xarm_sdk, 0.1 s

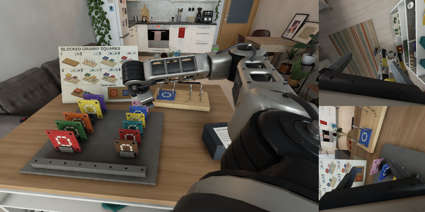R 446 -462 148, 35 -62 -70, -70 32 -64, 90. L 290 330 241, 0 0 -100, 0 -100 0, 110. Base. Head -53 34. Camera 93 -71 448, 49 -66 -56, -80 -60 0
right.set_servo_cartesian([446.4, -462.2, 147.8, -137.8, -18.8, -130.6])
right.set_gripper_position(695)
left.set_servo_cartesian([290.1, 329.7, 240.7, -180.0, 0.0, 0.1])
left.set_gripper_position(850)
base.move(0.0, 0.0, 0.0)
head.move(-53.4, 34.1)

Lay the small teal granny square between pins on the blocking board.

right.set_servo_cartesian([440.3, -422.6, 147.3, -148.0, -33.3, -108.2])
left.set_servo_cartesian([290.3, 329.6, 240.8, -180.0, -0.1, 0.0])
head.move(-53.3, 34.1)
